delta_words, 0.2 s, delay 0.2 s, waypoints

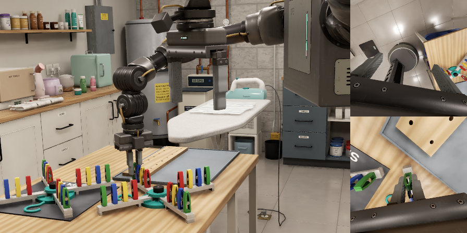R -139 416 1408, -1 100 0, 88 1 48, 15. L 34 114 811, 0 100 0, -58 0 81, 110. Base. Camera 469, -1 17 98, 100 3 0

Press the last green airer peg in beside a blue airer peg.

R away 2 ccw 1 open 13 L left 1 away 1 cw 1 B500500500
